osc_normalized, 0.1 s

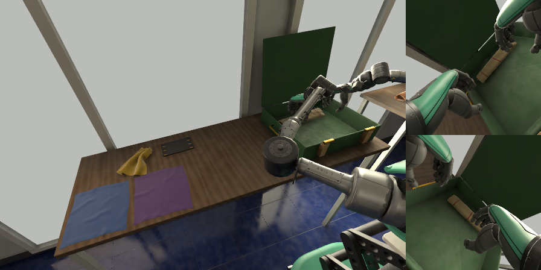R 555 -90 177, 1 1 -100, 97 26 1, 44, tips 15 17 125, 21 76 126, 4 76 125, -13 77 122, -28 79 109. L 557 80 178, 1 0 -100, -97 26 -1, 43, tips 15 -18 124, 21 -76 125, 4 -76 125, -13 -77 122, -28 -79 109. Base. Camera -24 687 700, 75 -18 -63, -29 -95 -8

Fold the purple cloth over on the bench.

[0.000, 0.000, 0.000, 0.000, 0.000, 0.000, 0.09, 0.000, 0.000, 0.000, 0.000, 0.000, 0.000, 0.000, 0.000, 0.000, 0.000, 0.000, 0.000, 0.000, 0.000, 0.000, 0.000, 0.000, 0.000, 0.000, 0.000, 0.000, 0.09, 0.000, 0.000, 0.000, 0.000, 0.000, 0.000, 0.000, 0.000, 0.000, 0.000, 0.000, 0.000, 0.000, 0.000, 0.000, -0.007, 0.116, 0.000]
